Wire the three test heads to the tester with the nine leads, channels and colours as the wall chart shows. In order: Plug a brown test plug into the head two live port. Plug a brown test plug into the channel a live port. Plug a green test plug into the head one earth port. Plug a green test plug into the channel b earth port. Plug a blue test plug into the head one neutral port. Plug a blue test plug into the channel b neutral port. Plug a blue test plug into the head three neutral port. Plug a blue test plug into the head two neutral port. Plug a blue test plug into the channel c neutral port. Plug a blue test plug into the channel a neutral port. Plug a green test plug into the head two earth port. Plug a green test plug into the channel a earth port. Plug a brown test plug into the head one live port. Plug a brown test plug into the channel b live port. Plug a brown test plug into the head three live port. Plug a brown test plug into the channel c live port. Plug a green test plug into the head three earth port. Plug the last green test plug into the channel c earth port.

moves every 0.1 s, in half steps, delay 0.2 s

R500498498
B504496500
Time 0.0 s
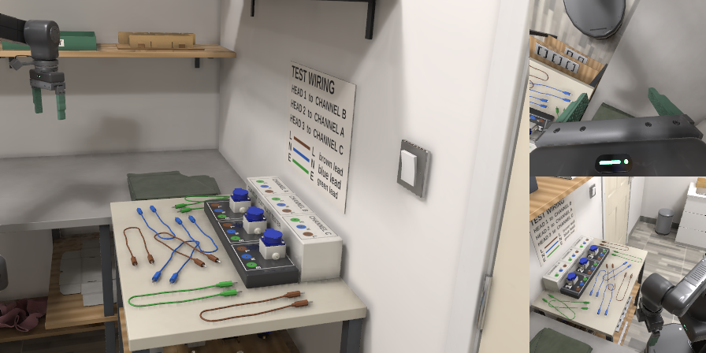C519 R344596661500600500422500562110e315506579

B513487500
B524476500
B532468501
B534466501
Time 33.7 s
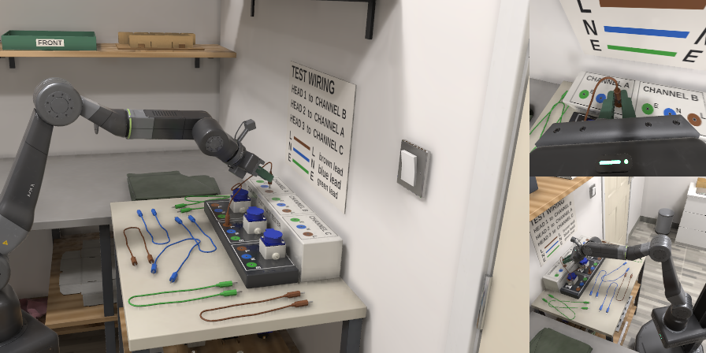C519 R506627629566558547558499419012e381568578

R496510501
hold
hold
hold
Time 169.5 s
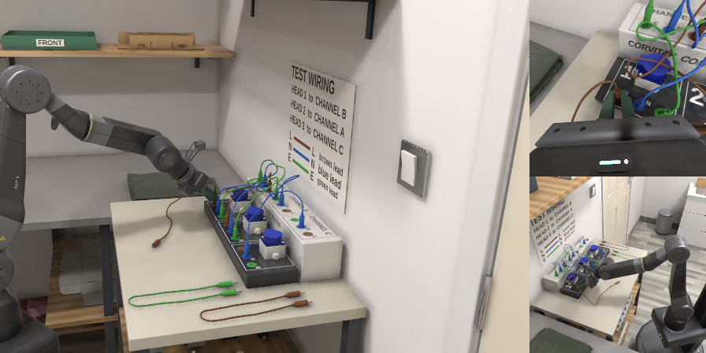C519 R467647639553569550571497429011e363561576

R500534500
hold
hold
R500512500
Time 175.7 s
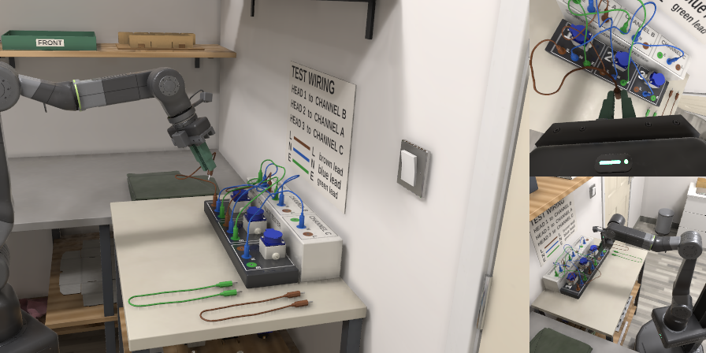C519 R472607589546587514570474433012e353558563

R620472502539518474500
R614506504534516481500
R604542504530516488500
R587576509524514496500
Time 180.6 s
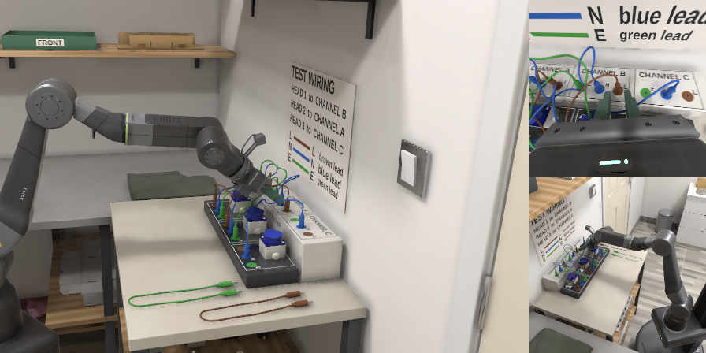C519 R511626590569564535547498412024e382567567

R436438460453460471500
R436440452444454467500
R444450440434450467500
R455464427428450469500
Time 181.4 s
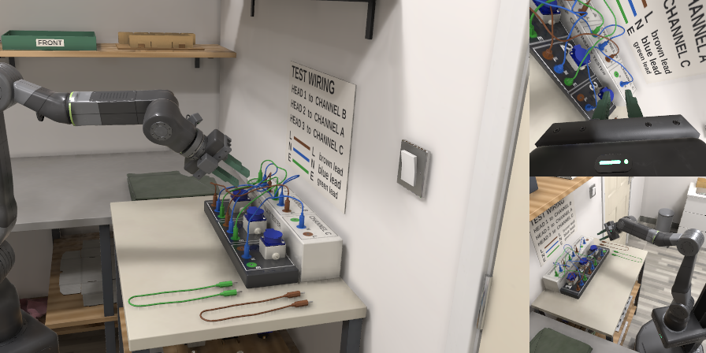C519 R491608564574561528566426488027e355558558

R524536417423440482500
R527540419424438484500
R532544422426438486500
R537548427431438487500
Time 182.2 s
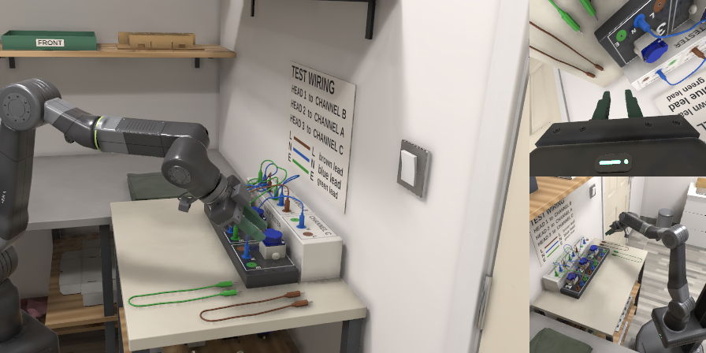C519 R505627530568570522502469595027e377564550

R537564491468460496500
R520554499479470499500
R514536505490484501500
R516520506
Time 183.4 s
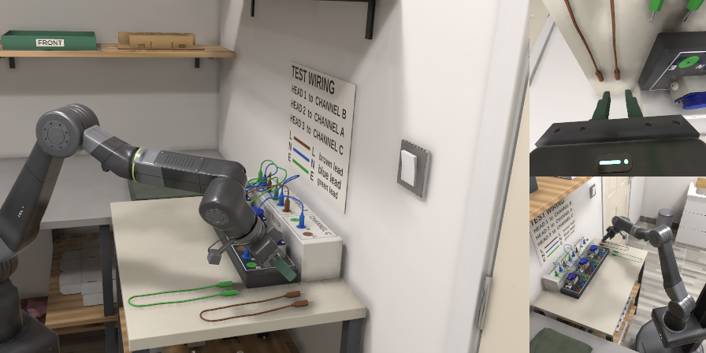C519 R518646527561575525463500593027e398576544

R512544507498502500500
R505536505
R501524504500500500473
R498512500
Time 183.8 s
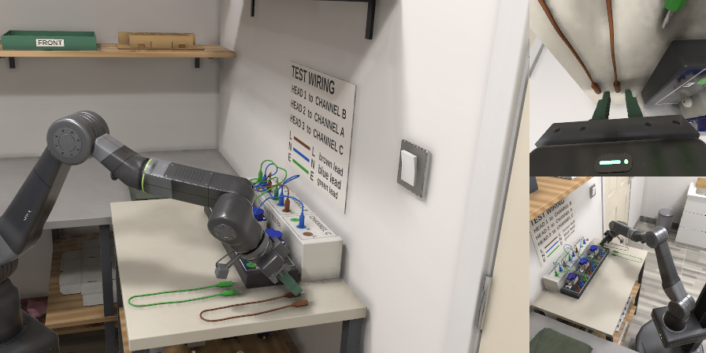C519 R522657529561576524463501593027e403580545

hold
R498498500
hold
hold
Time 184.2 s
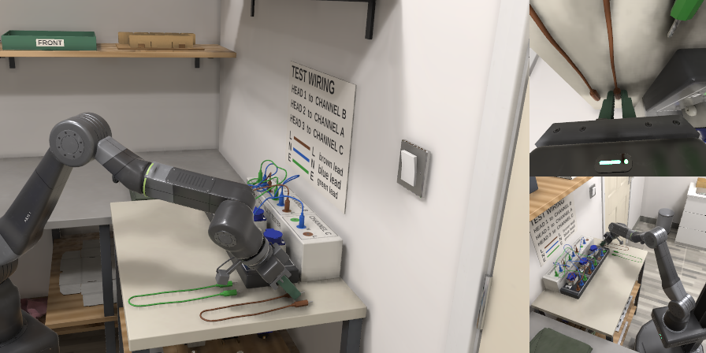C519 R522659529561576524463501593012e404581545

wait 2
R496476499
R491454498504504499500
R481442499515518500500
R469442500528534503500
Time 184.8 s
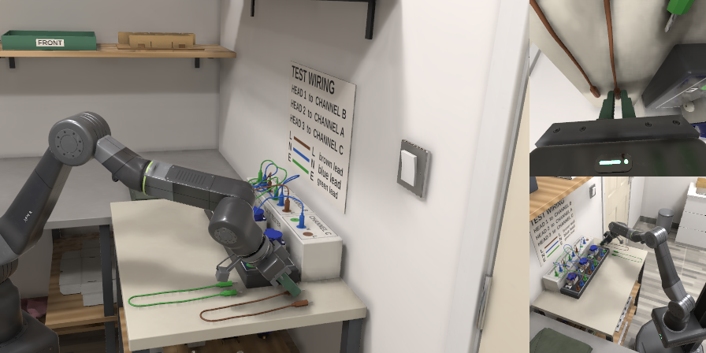C519 R522656529561576524463500593011e404580545

R453442504544550510500
R442446507555560515500
R435454512563568519500
R432460517569574522500
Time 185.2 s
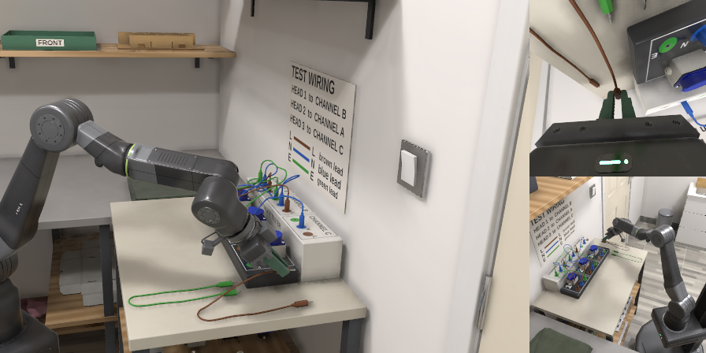C519 R514644529564572524493474596011e395574546

R435468527574574524500
R437476535577572526500
R442484541577572528500
R446488549578570530500
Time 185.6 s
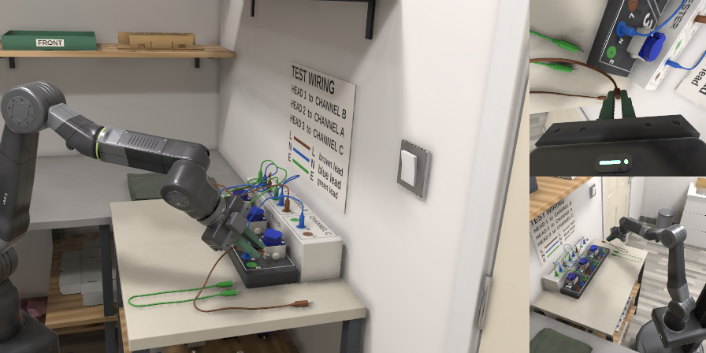C519 R500636534566570527546434559011e380565548

R450494556578568532500
R454496563577566534500
R467494574577562536500
R481494581577560536500
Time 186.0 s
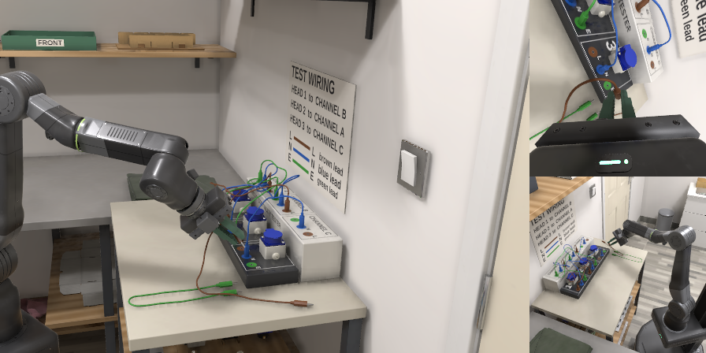C519 R489634545566568532574435485011e368561552

R502496582569552534500
R517502576559542530500
R525516560544530526500
R526526539528520520500
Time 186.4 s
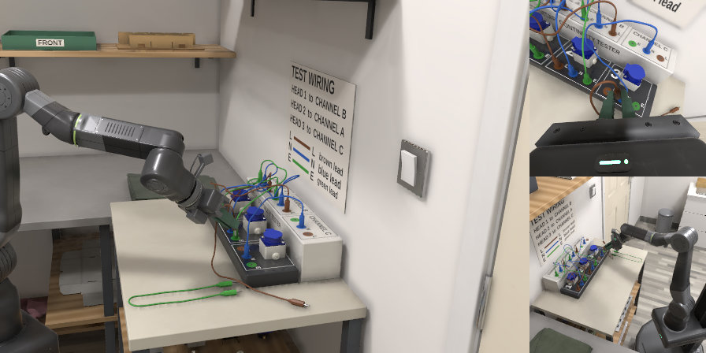C519 R487634562564565541567478429012e364560555

R518524520513510511500
R506516507
R499506502
hold
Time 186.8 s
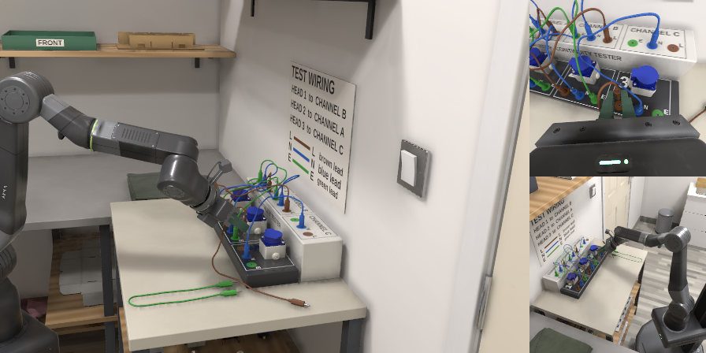C519 R492639569561565545559500419012e371562556

hold
hold
R493518498501500496500
R490534494500500494500
R493532496
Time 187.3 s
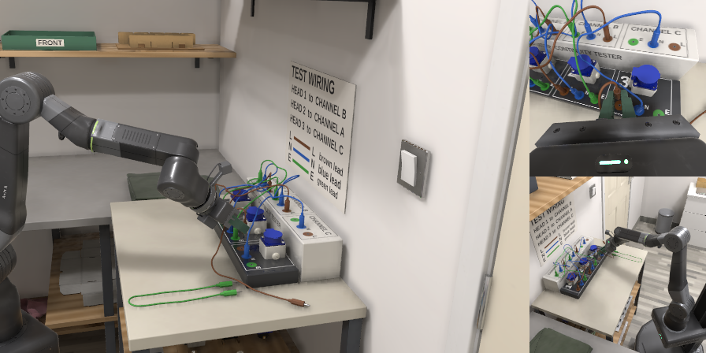C519 R492639569561565545559500419012e372562556

R496520499
R498518500
R498518500
hold
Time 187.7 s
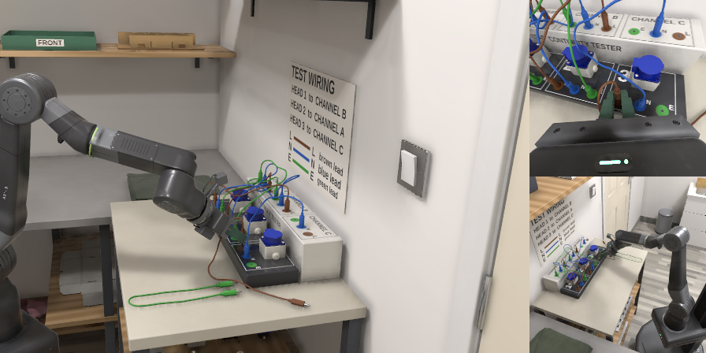C519 R491646568563563545559499419012e373562556

R499508502
hold
hold
R499520502499500502500
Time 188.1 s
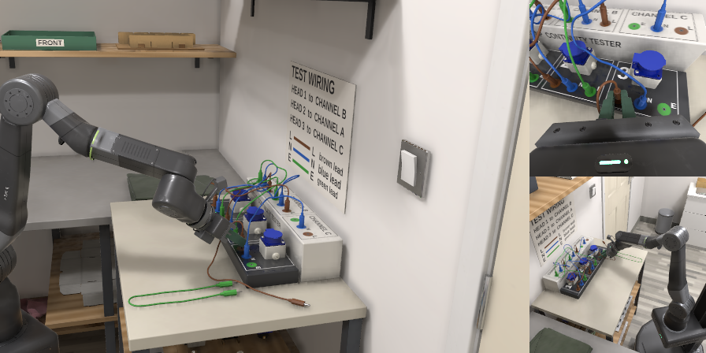C519 R491648568563563545559498419012e374563556

R499534502
R499532502499500504500
R499522502
hold
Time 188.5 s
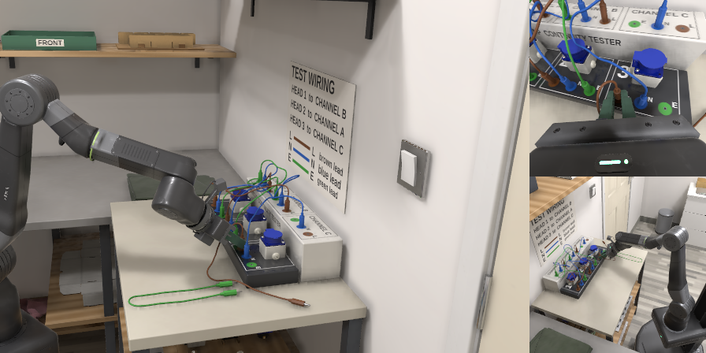C519 R491650568564563545559498419012e375563556

hold
R499526502
R499528502
hold
hold
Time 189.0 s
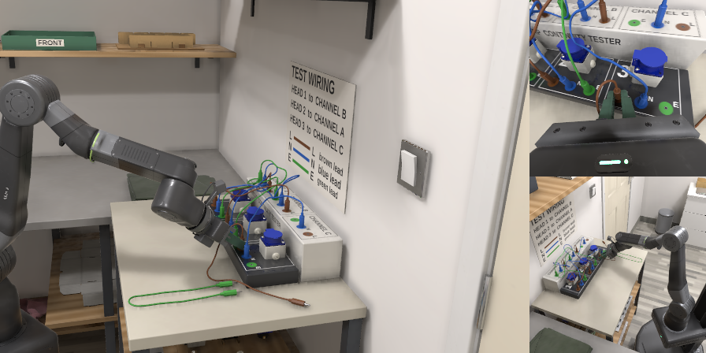C519 R491650568564562545559498419012e375563555

hold
R499514502
R499504502495500505512
R499502502
hold
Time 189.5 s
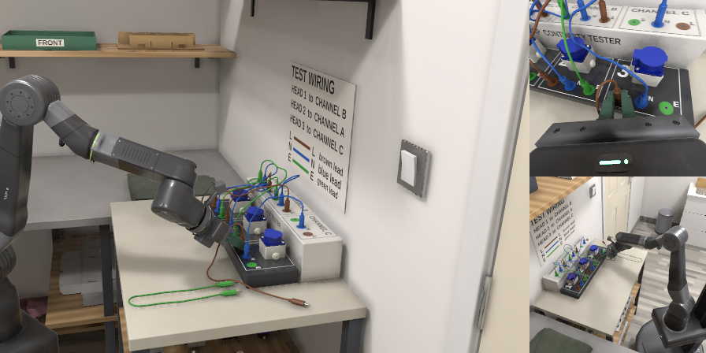C519 R491650568564562545559499419012e375563555

hold
R499500502
hold
R496498499
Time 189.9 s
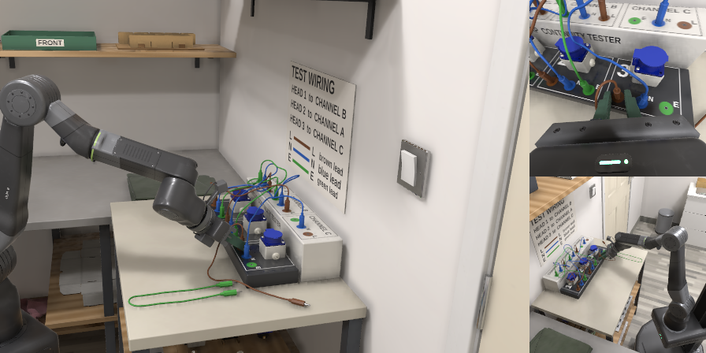C519 R491650568563564544559498419024e375563556

R486486493
R473470484
R460454471495498497503
R451444463487494491500
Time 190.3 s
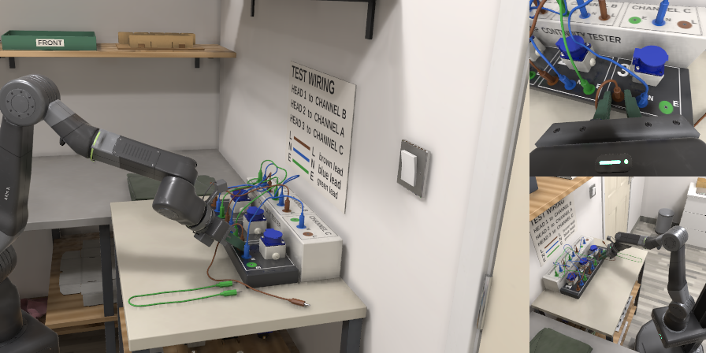C519 R490649568563564544559498419024e374563556

R446438460471486483500
R449436455453478477500
R461436444438470475500
R479440435427466473500
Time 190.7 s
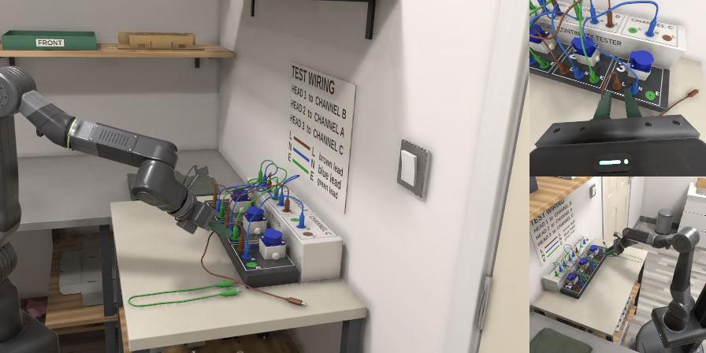C519 R480638560565564540562485423024e360559555

R517458428420462479500
R552480427416458484500
R571498430413454491500
R574506436412452495500
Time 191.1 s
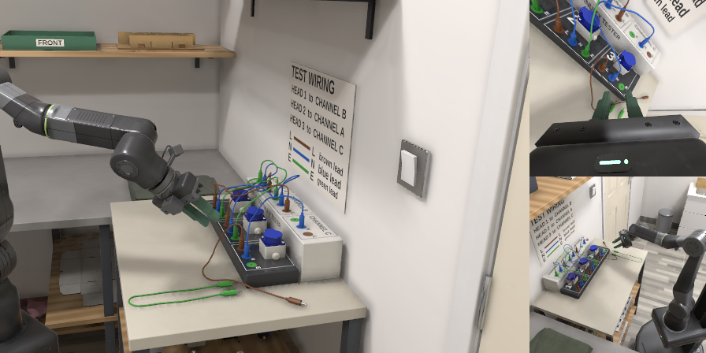C519 R476626546570568522570441461027e350557556

R580512441411452500500
R584516448412450504500
R586524457416450509500
R588534465420452512500
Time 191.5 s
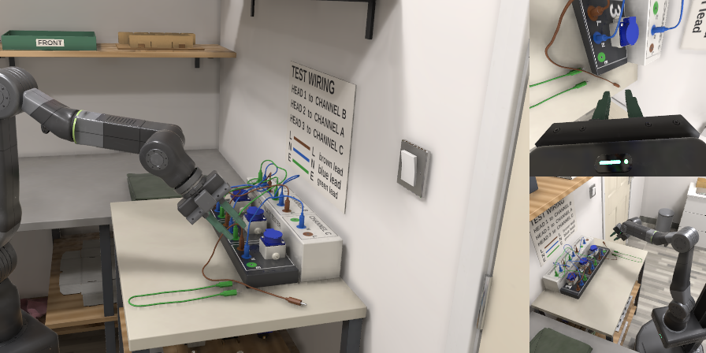C519 R492626532568573500570435530027e365560555

R583548479432454515500
R574556490442460517500
R552558495456470515500
R530554496468478512500
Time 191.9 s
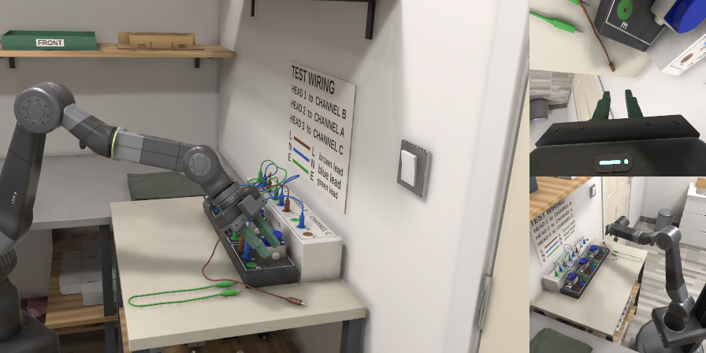C519 R510634524564574481553474581027e385568555

R517538494483488506500
R515522492
R511510493
R507506496
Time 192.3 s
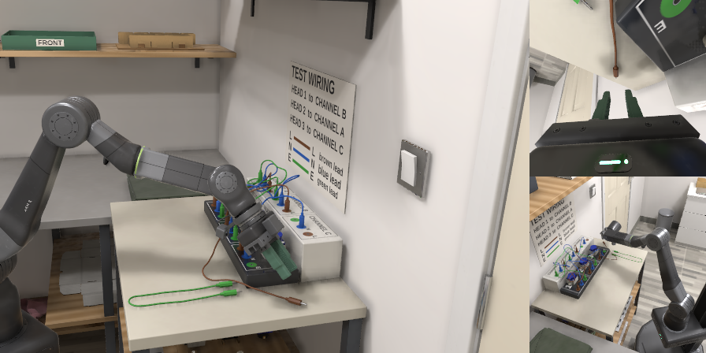C519 R519645523561575474539500592027e397574555

hold
hold
hold
R501520498504504507500
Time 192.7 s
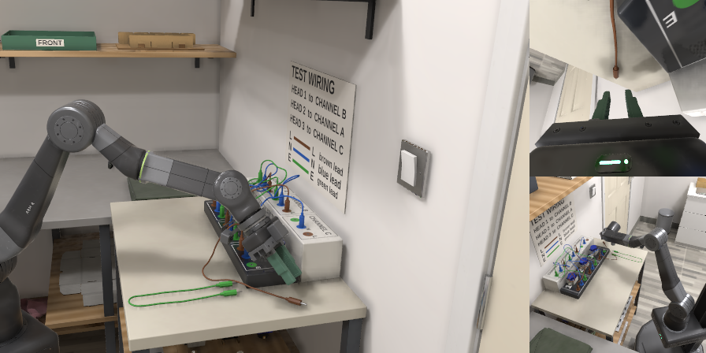C519 R521647521561575474539500592027e399576555

R505540497505508513500
R505548497505510513500
R502542500504508509500
R500534500
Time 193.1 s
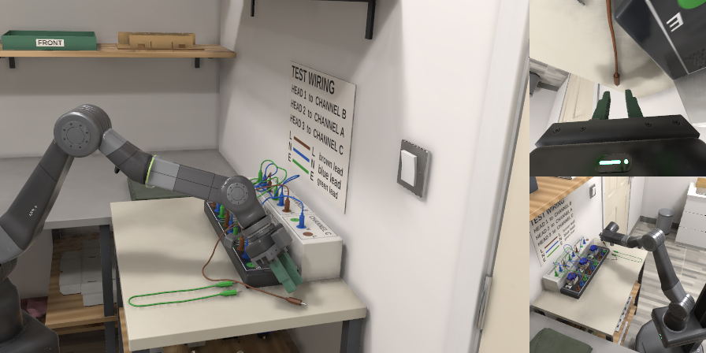C519 R522653521556579474543500590027e403579555

R498524499500502502473
R498510499
hold
hold
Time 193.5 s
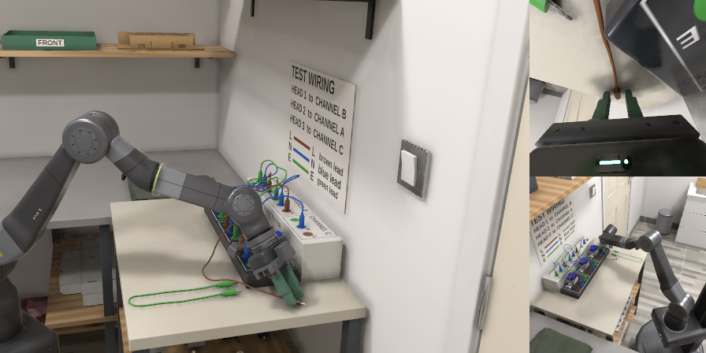C519 R522660521552581473545500589027e407582555

hold
hold
hold
hold
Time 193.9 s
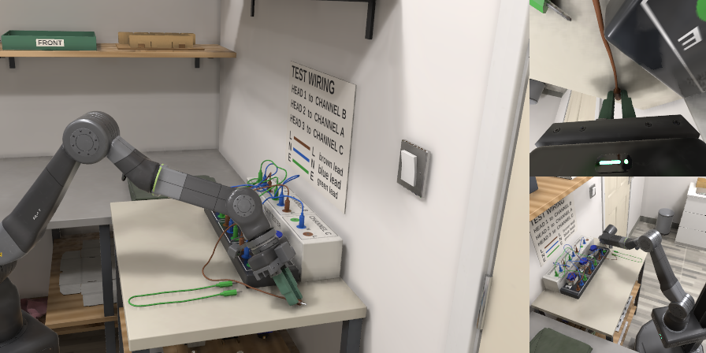C519 R523660521552581473545500589012e407582555

R495476503500500498500
R491456506503500495500
R490444511516512490500
R494444516529526484500
R497440528546538480500
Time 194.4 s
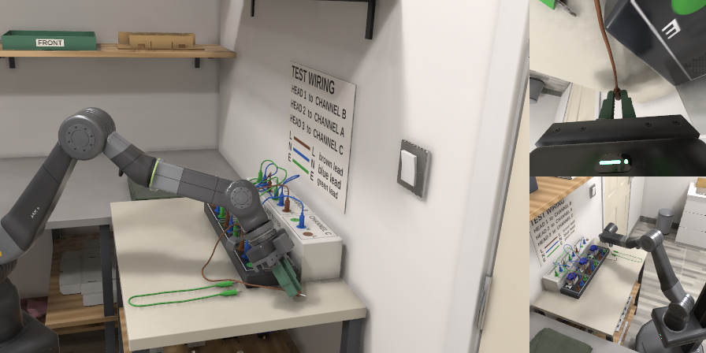C519 R522654522554580475546497589012e405580555

R499438537561546478500
R500436541574554481500
R501438545580558484500
R503440545583558487500
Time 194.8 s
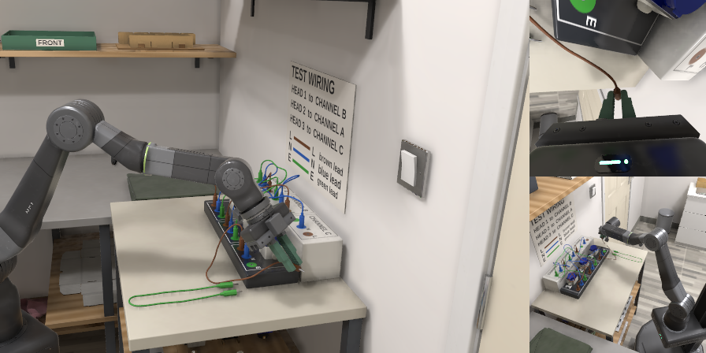C519 R521641528559579488567459562012e399576555

R504444547587556492500
R504444547590554498500
R502444549589550502500
R505444552590546506500
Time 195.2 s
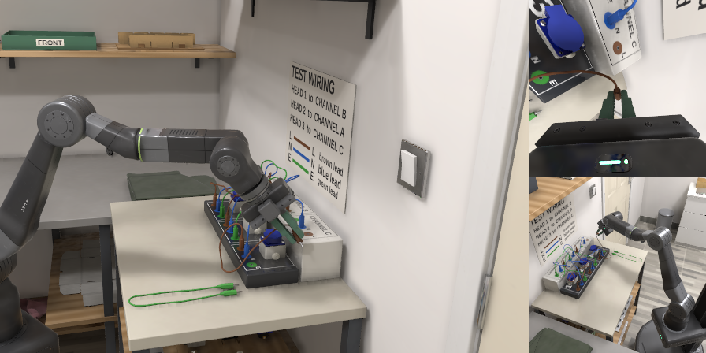C519 R523628538565575511576435492012e395573554

R508448556589542510500
R515466558580534515500
R522490554568526518500
R525516541550518516500
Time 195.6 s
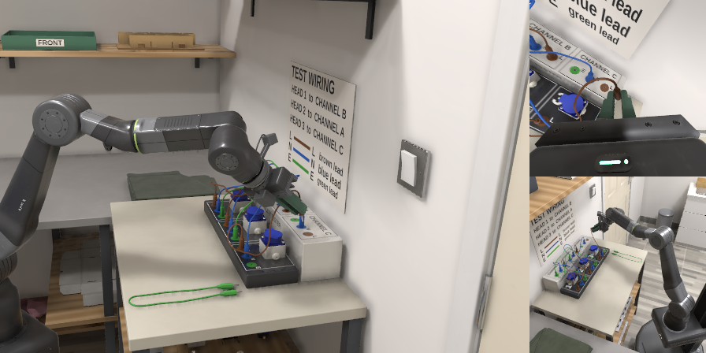C519 R525617550569564535566466432012e393572552

R520532524533510514500
R512528514517504508500
R503518505
hold
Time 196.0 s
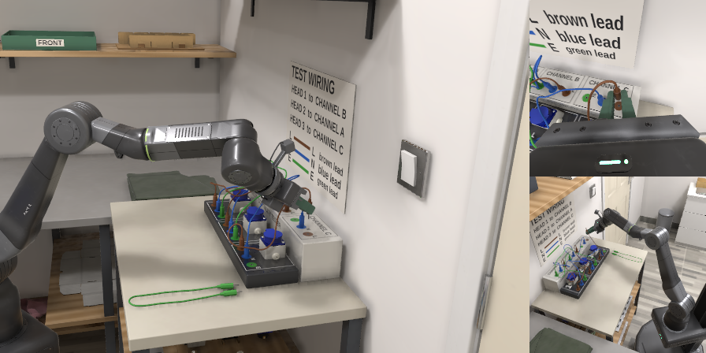C519 R530621558566558548559499419012e399576551

R498502500
hold
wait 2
R496514499
R495530497
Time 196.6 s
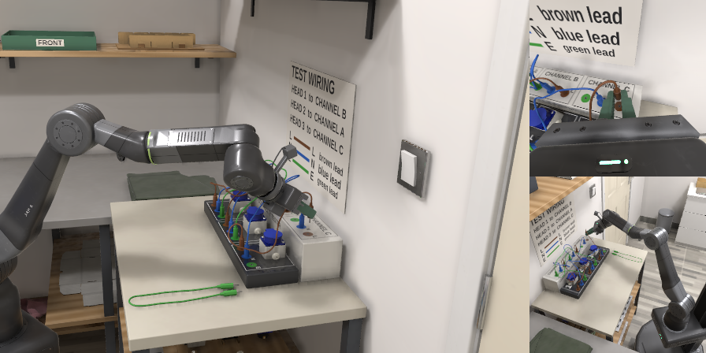C519 R530623558566558548559500419012e400577551

R495530497
R496520499
R498514499
R498516500
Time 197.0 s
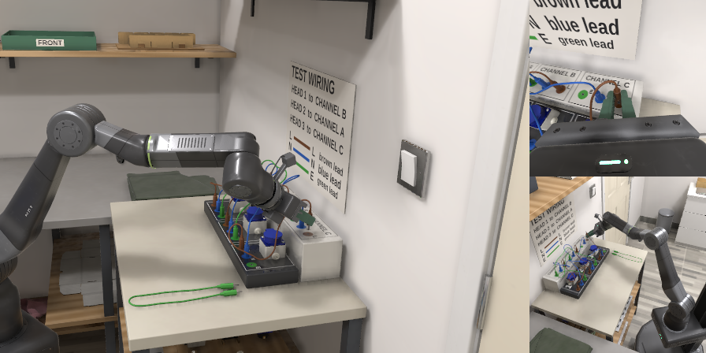C519 R530628558566558548559500419012e401577551

R498510500
hold
hold
R498520500499500502500
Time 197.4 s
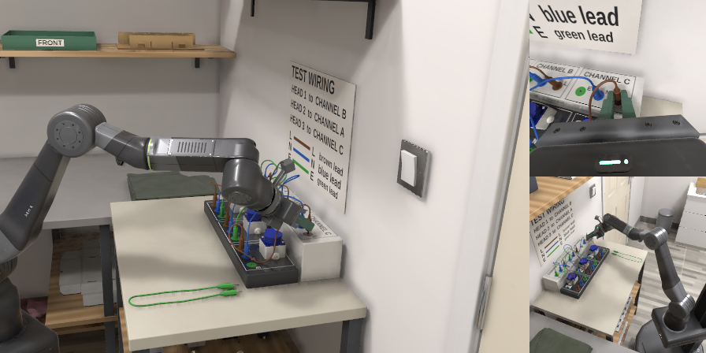C519 R530631558566558548559500419012e401578551

R498534500497500505500
R498530500
hold
hold
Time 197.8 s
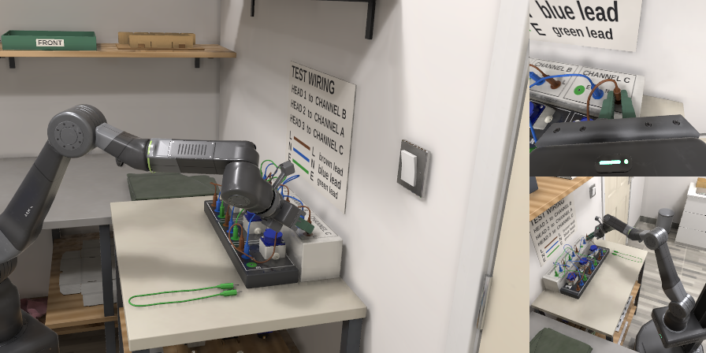C519 R530633558567557548558499419012e402578551

R498508500
R498502500497500505512
R498500500
hold
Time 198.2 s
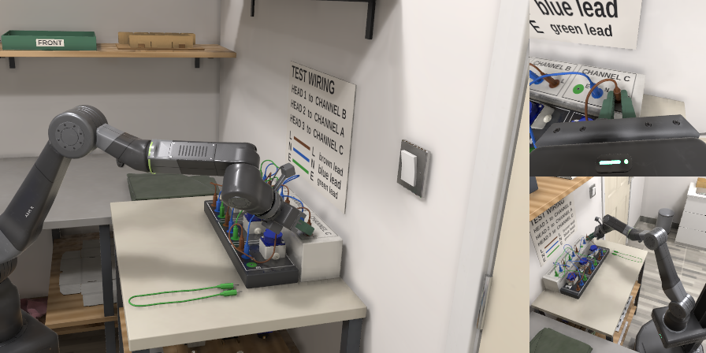C519 R530633558566558548559500419012e402578551

hold
R496496501
R486484493
R473470482
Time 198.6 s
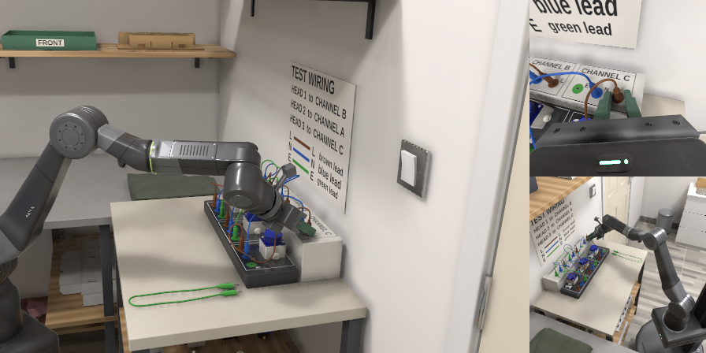C519 R530634557565559547559500419024e402578551

R460456473495498495500
R452448467487494491503
R452444467475488482500
R452446467460480473500
